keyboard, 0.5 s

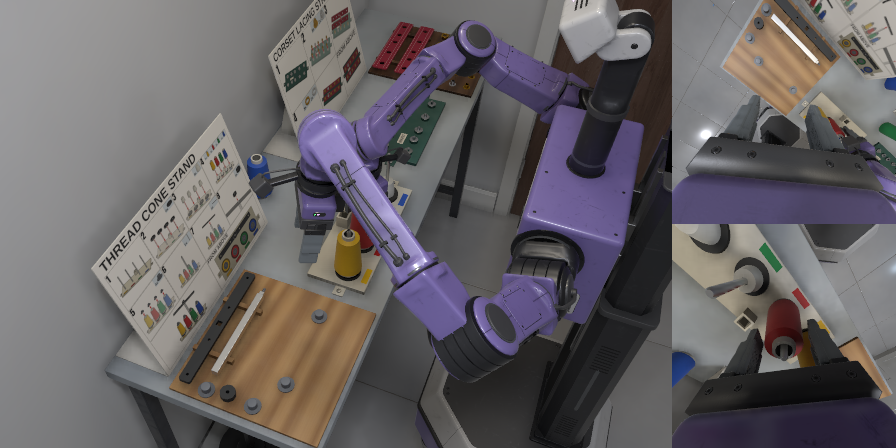R 52 1028 938, 1 100 0, 62 -1 -79, 64. L -51 818 697, -17 98 -2, -13 0 99, 64. Base. Camera 1131, 0 75 66, 100 0 0

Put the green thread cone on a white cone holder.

R> a12 r70 w58 q10 z3
